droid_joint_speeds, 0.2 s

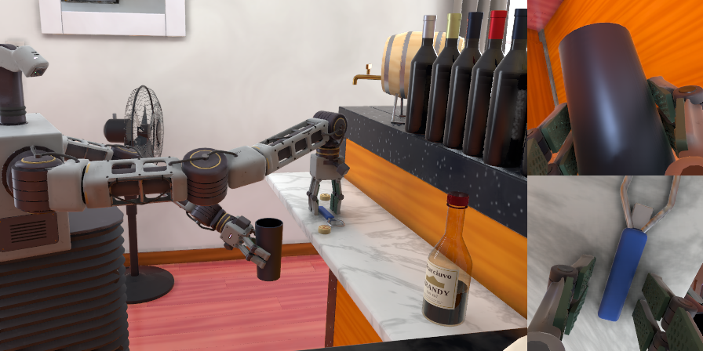R joints 89 25 -66 39 71 -104 -61, 765 -329 832, -1 0 -100, -96 30 0, 51. L joints 72 13 -96 83 -156 22 -125, 647 -228 674, 53 -73 -43, 81 58 1, 74. Torso joints 100. Camera -88 -1406 1290, 50 83 -26, 86 -51 2

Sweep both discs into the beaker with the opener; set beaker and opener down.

[0.01, 0.04, -0.18, 0.04, 0.16, 0.09, 0.03, 0.54, -0.01, 0.00, 0.00, -0.01, -0.01, 0.00, 0.00, 0.42, 0.006]
